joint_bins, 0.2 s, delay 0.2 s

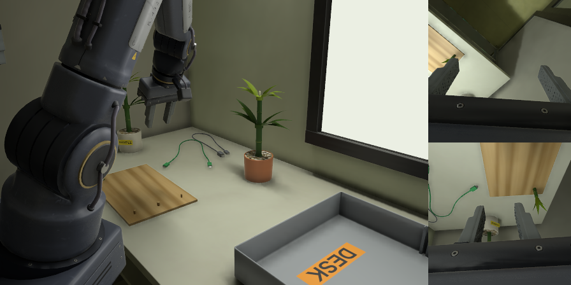R joints 10 16 12 114 -3 33 -51, 463 -167 869, 30 36 -88, -78 63 -1, 40. L joints -16 -1 3 101 -19 88 21, 344 207 1030, 0 0 -100, 0 100 0, 110. Torso joints 398. Base. Camera -330 -507 1110, 91 23 -34, 23 -97 -2

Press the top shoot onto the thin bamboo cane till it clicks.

128 146 140 149 136 80 126 93 128 128 128 128 128 128 128 255 128 128 128 128
